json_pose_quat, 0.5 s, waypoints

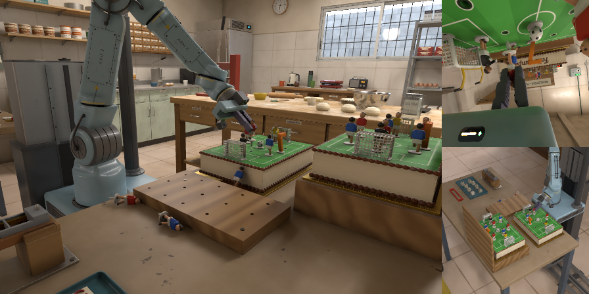R 433 252 133, 77 0 -64, -1 100 0, 9. Base. Camera 864 -382 286, -62 73 -27, 76 65 1
{"arm": {"position": [0.433, 0.252, 0.133], "rotation": [0.425, -0.004, 0.905, -0.001], "gripper": 0.009}, "base": [0.000, 0.000, 0.000]}

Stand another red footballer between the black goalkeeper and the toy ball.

{"arm": {"position": [0.433, 0.252, 0.129], "rotation": [0.425, -0.003, 0.905, -0.001], "gripper": 0.000}}
